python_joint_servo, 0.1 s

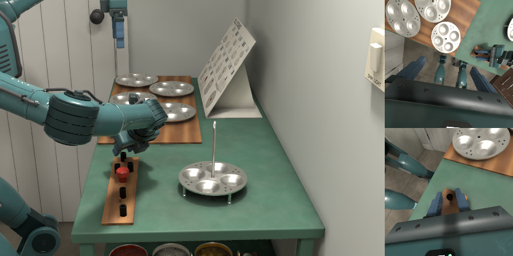R joints 79 42 -101 95 -54 56 -81, 408 -65 44, -28 64 -71, 91 41 1, 32. L joints 114 34 -89 99 -68 101 -112, 424 123 302, 0 0 -100, 0 -100 0, 110. Torso joints 343. Base. Camera 305 -1276 628, 22 89 -40, 97 -23 2
right.servo_j([1.372, 0.733, -1.762, 1.651, -0.936, 0.971, -1.417])
right.gripper.move(0.032)
left.servo_j([1.987, 0.596, -1.552, 1.734, -1.186, 1.757, -1.962])
left.gripper.move(0.110)
torso.move(0.343)
base.move(0.000, 0.000, 0.000)

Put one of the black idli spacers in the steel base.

right.servo_j([1.371, 0.728, -1.776, 1.645, -0.931, 0.960, -1.427])
left.servo_j([1.990, 0.596, -1.551, 1.731, -1.183, 1.760, -1.963])
torso.move(0.341)
